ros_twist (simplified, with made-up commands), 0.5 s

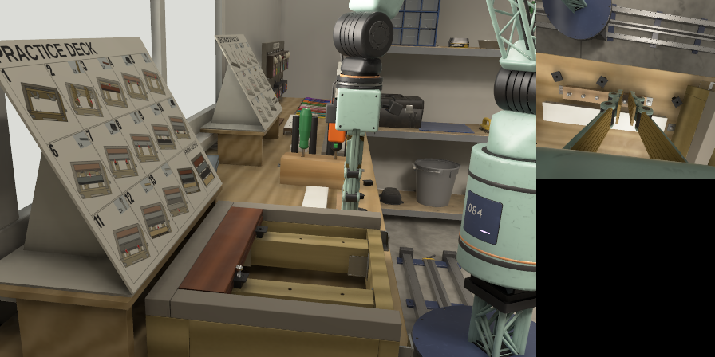R 624 128 45, 0 0 -100, 49 87 0, 14. Base. Camera 1155 1000 388, -35 -89 -28, -93 36 3

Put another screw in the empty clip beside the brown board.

twist: {linear: {x: 0.000, y: 0.000, z: 0.019}, angular: {x: 0.00, y: 0.00, z: 0.00}}
gripper: {position: 0.000}
cmd_vel: {linear: {x: 0.000, y: 0.000}, angular: {z: 0.000}}
